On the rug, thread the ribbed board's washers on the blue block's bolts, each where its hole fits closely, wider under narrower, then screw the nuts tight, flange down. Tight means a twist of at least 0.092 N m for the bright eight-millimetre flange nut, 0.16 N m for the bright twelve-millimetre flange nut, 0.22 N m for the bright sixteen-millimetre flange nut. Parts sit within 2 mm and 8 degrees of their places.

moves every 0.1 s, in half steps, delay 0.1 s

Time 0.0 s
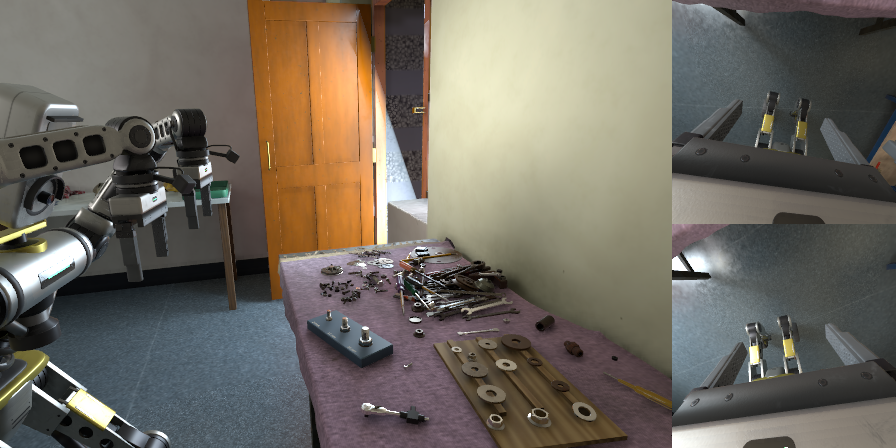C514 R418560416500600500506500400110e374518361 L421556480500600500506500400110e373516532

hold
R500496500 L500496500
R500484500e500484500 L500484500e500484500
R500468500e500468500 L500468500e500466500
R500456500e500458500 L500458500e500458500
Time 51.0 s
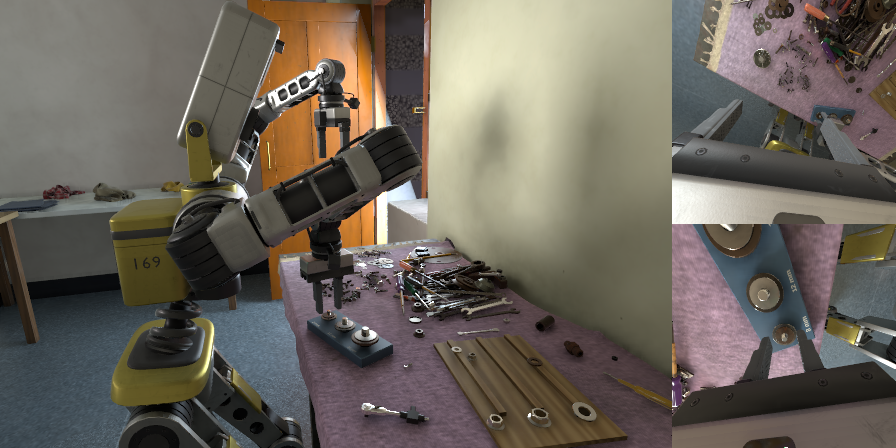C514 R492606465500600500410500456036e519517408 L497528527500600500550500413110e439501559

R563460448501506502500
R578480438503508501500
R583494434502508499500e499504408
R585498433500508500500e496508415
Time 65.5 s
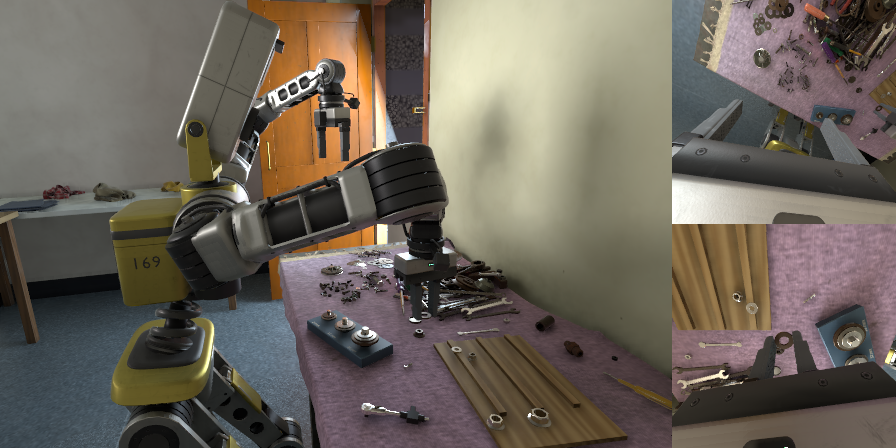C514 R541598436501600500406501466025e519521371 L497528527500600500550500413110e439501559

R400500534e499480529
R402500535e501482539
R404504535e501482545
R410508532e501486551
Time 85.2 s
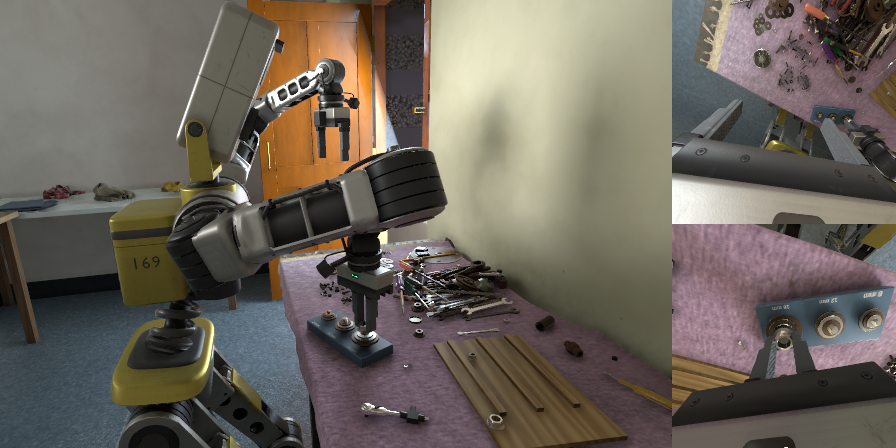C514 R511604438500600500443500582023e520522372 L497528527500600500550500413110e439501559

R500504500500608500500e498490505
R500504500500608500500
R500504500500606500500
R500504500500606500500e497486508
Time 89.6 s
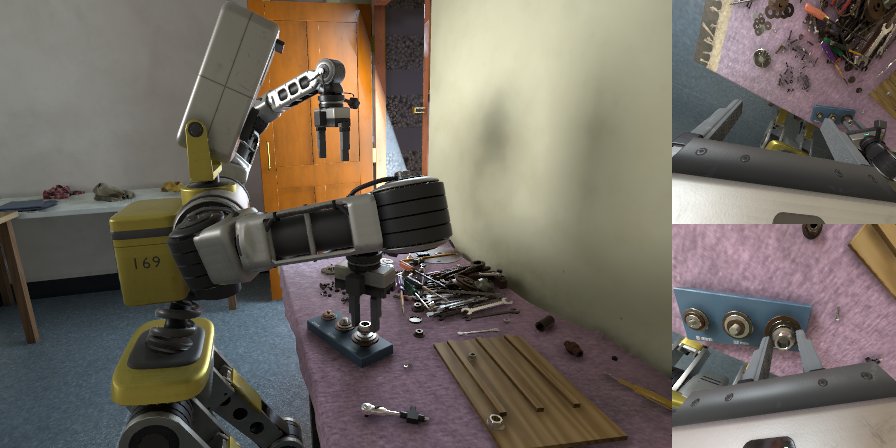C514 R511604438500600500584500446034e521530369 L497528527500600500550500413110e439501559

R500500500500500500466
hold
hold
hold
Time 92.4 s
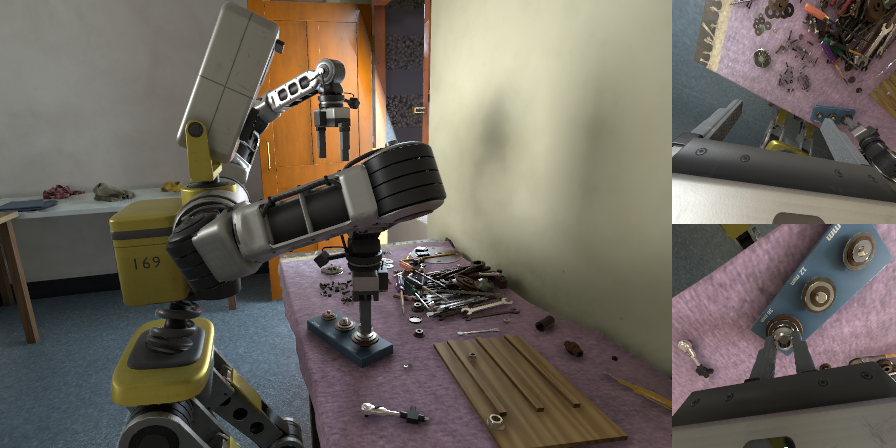C514 R511605438500600500512500599023e520521372 L497528527500600500550500413110e439501559

R500498500500606500500
R500498500500606500500
R500498500500600500500e494482507
R500498500500562500500
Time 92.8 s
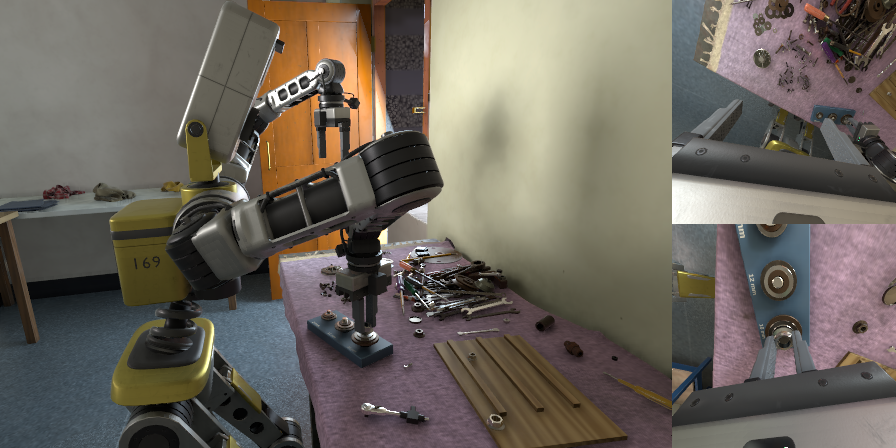C514 R511605438500600500579500561023e519518374 L497528527500600500550500413110e439501559

R500498500500522500500
hold
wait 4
R500496500
hold
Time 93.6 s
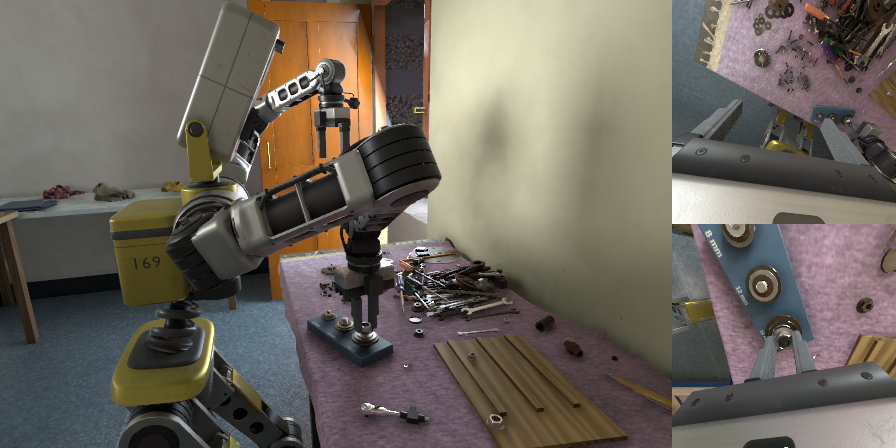C514 R511605438500600500589500545023e518516374 L497528527500600500550500413110e439501559

hold
R500496500500500500511
hold
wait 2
R500502500500476500500
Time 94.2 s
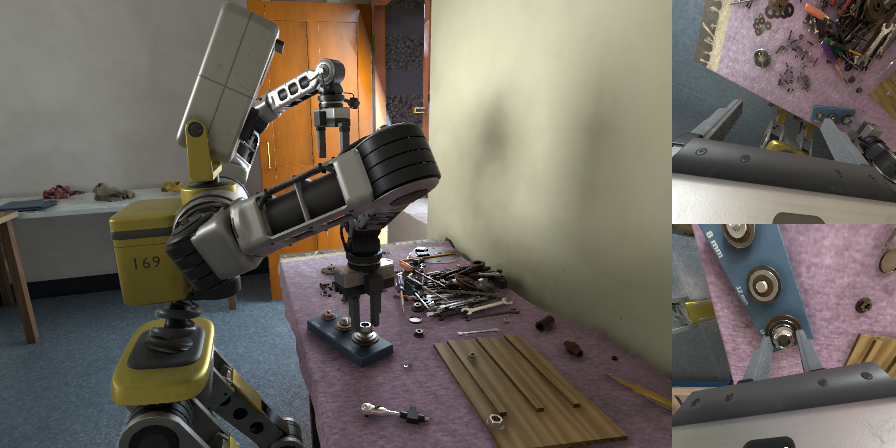C514 R511604438500600500589500545034e518516374 L497528527500600500550500413110e439501559

R500502500500432500500
R500500500500404500500
R499500498500396500500
R498500501500394500500e503508497
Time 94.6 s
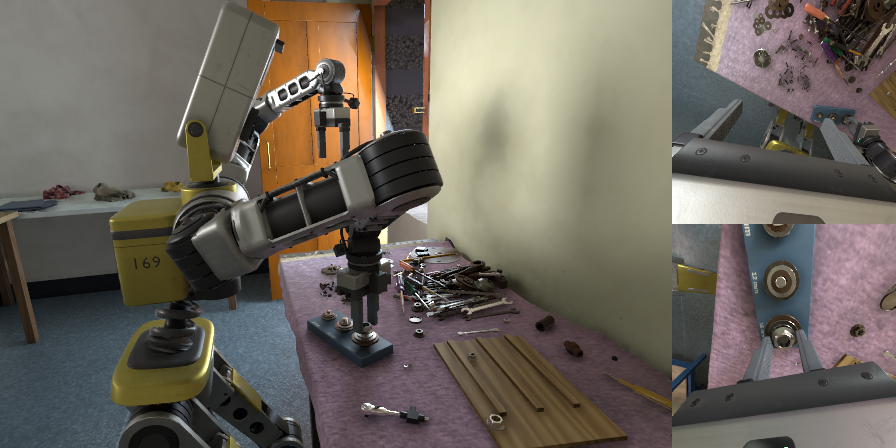C514 R511604438500600500562500578034e519518373 L497528527500600500550500413110e439501559

R500500500500394500500
R500500500500394500500
R500500500500394500500
R500500500500394500500e501506497
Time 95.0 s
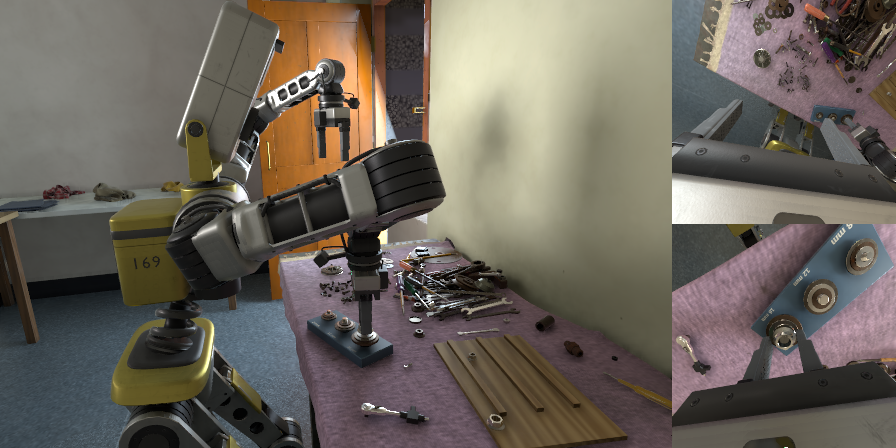C514 R511604438500600500496500600034e520521372 L497528527500600500550500413110e439501559

R500500500500396500500
R500500500500396500500
R500500500500394500500
R500500500500394500500e502506499
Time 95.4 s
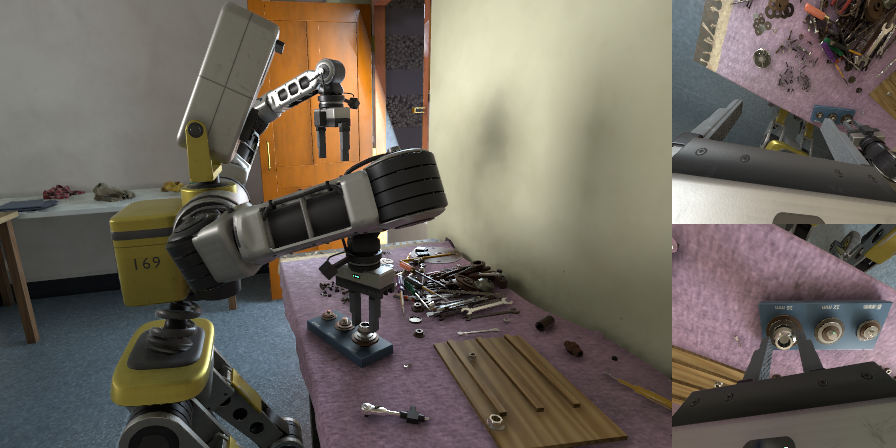C514 R511604438500600500419500559034e520523371 L497528527500600500550500413110e439501559

R500500500500394500500
R500500500500394500500
R500500500500394500500e501506497
R500500500500394500500
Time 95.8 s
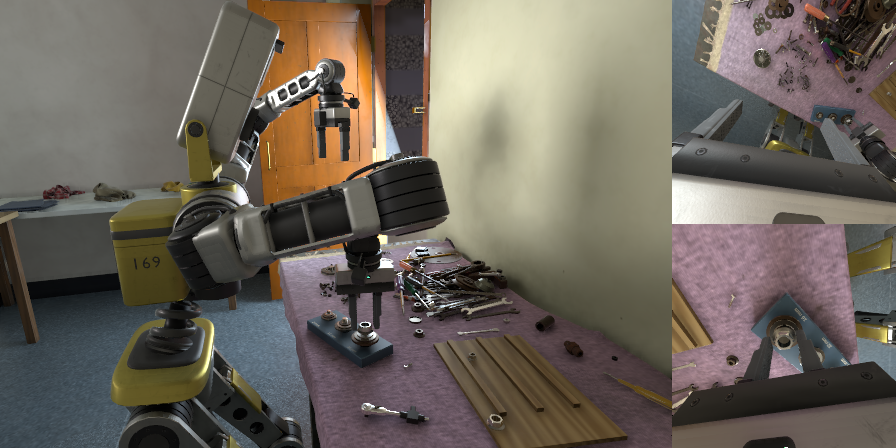C514 R511604438500600500402500482034e521525371 L497528527500600500550500413110e439501559

R500500500500394500500
R500502500501394502500
R500500500500396500500e501504497
R500500500500396500500
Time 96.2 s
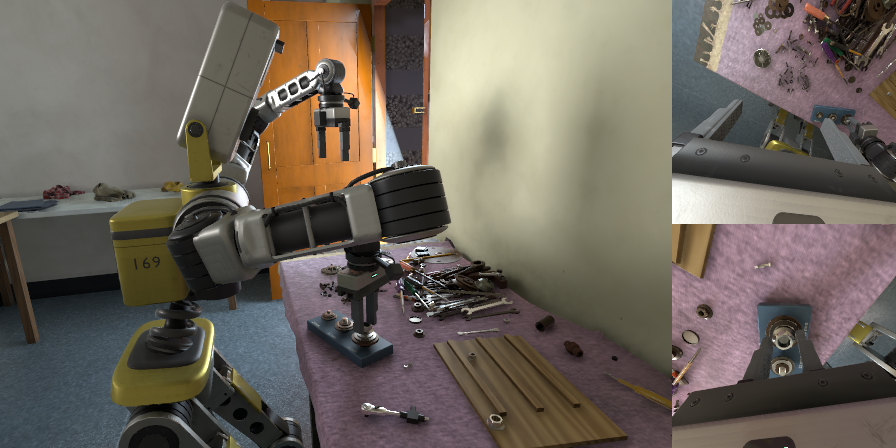C514 R511604438500600500445500417034e521527370 L497528527500600500550500413110e439501559

R500500500500394500500
R500500500500394500500e500504500
R500500500500394500500
R500500500500394500500
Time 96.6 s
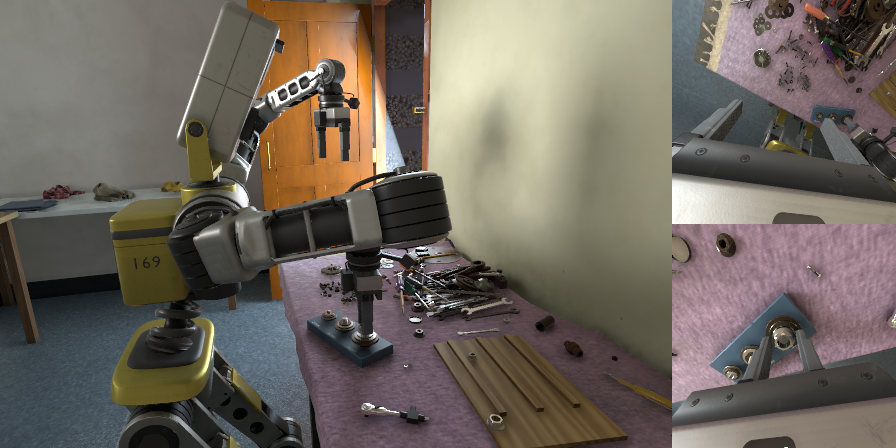C514 R511604438500600500521500402034e521528370 L497528527500600500550500413110e439501559

R500500500500394500500
R500500500500418500500e500498500
R500500500500462500500
hold
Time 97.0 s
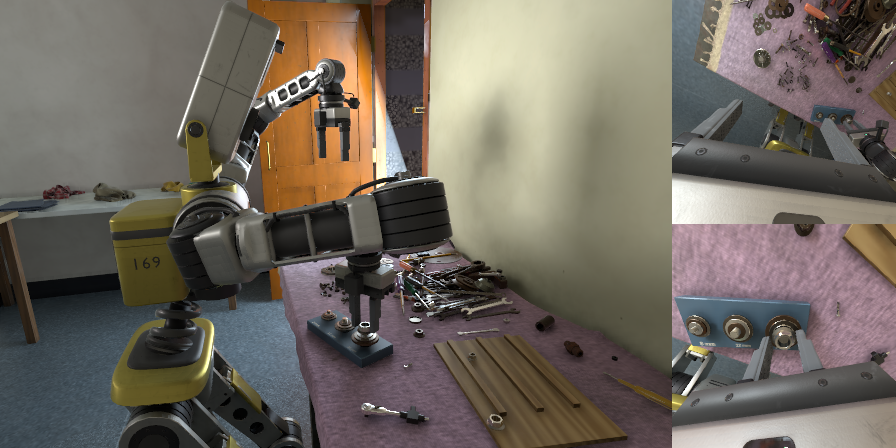C514 R511604438500600500581500442034e521529369 L497528527500600500550500413110e439501559

hold
R500500500500500500466
hold
hold
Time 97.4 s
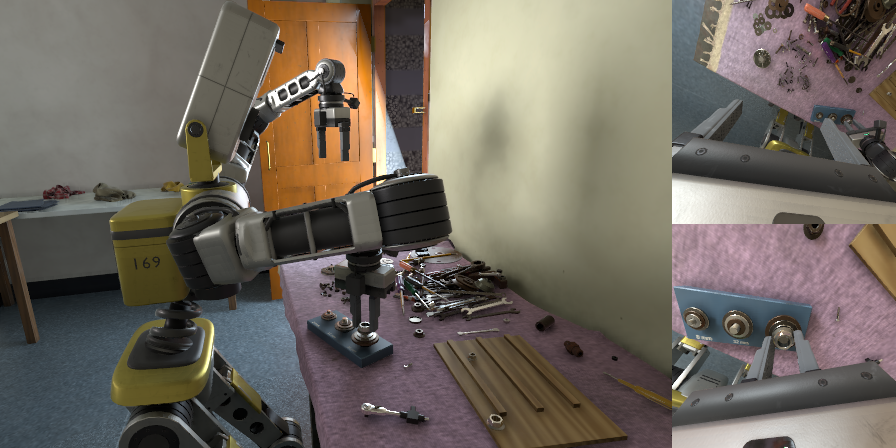C514 R511604438500600500584500445023e521529369 L497528527500600500550500413110e439501559

hold
R500500500500524500500
R500500500500566500500
R500500500500596500500
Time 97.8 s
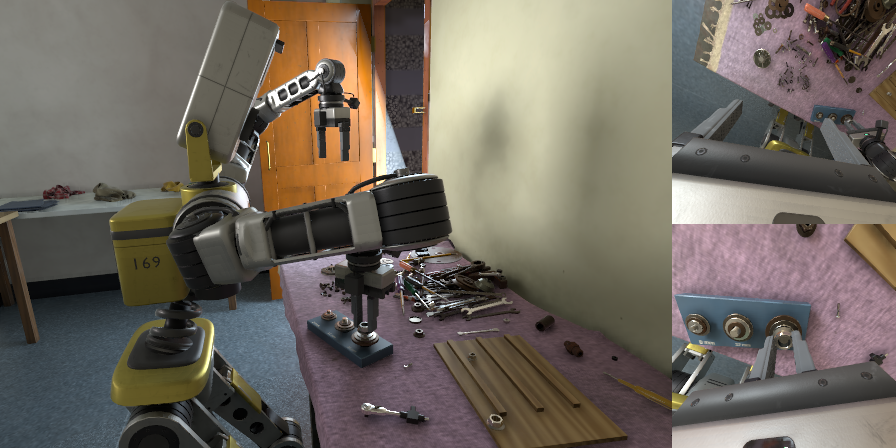C514 R511604438500600500575500434023e521529369 L497528527500600500550500413110e439501559

R500500500500604500500
R500500500500606500500e499492503
R500500500500606500500
R500500500500606500500e498488505
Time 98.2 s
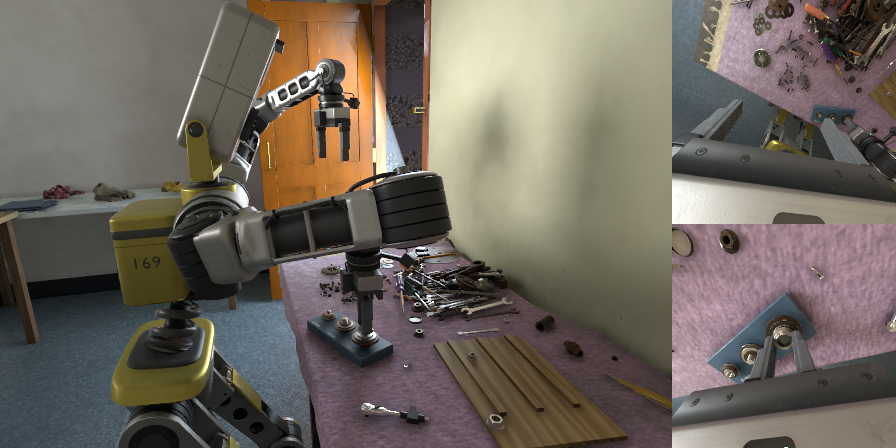C514 R511604438500600500506500400023e521528370 L497528527500600500550500413110e439501559

R500500500500606500500
R500500500500606500500
R500500500500606500500
R499500498500606500500e498492505
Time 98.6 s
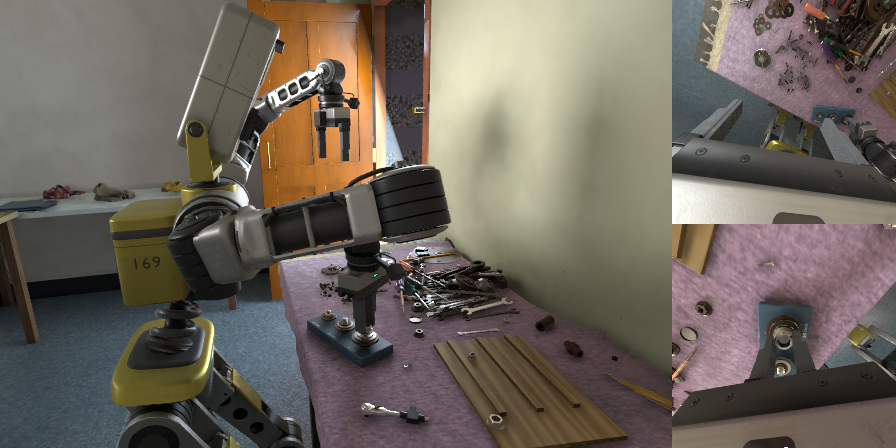C514 R511604438500600500432500427023e521527370 L497528527500600500550500413110e439501559

R499500498500606500500
R499500498500604500500e497488503
R499500498500606500500
R499500498500606500500
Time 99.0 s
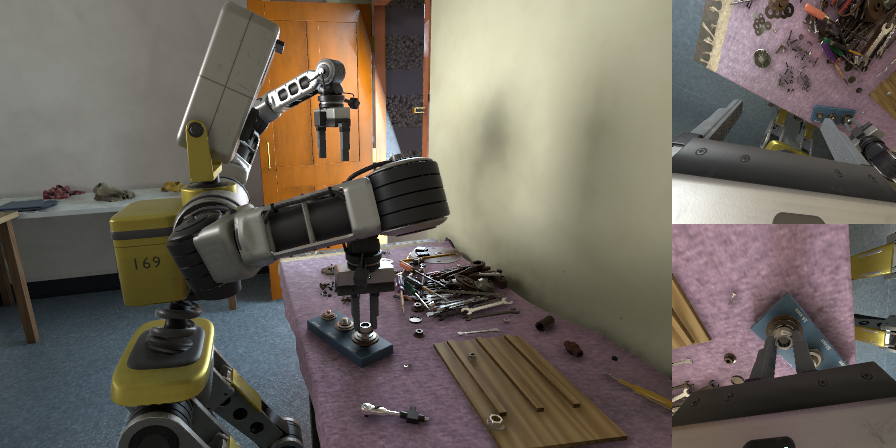C514 R511605438500600500400500498023e521525371 L497528527500600500550500413110e439501559

R499500498500606500500e498490505
R499500498500606500500
R499500498500606500500
R499500498500606500500e497488503
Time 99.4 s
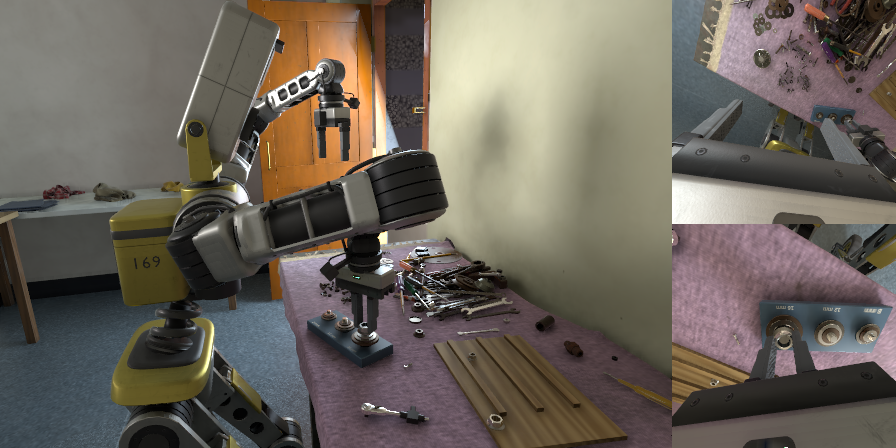C514 R511605438500600500430500571023e520523372 L497528527500600500550500413110e439501559

R499500498500606500500
R499500498500604500500
R499500498500604500500e495488504
R500500500500606500500
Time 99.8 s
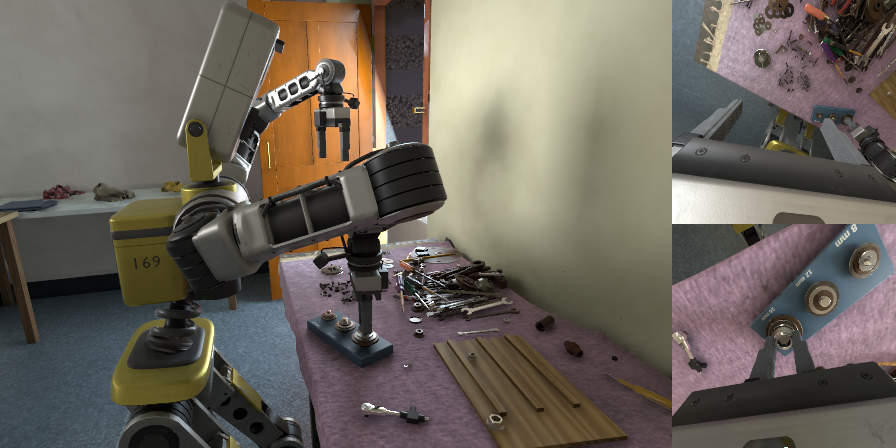C514 R511605438500600500502500600023e520521372 L497528527500600500550500413110e439501559

R500500500500606500500
R500500500500606500500
R500500500500606500500e496482506
R500500500500582500500
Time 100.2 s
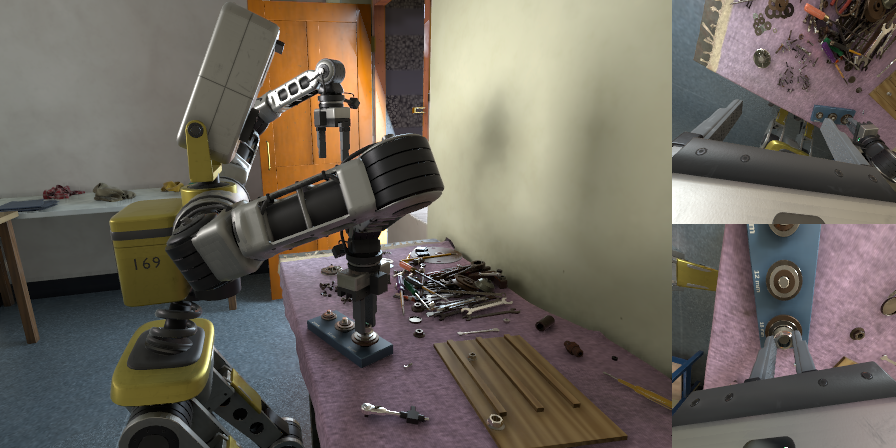C514 R511605438500600500574500568023e519519373 L497528527500600500550500413110e439501559

R500500500500540500500
hold
hold
hold
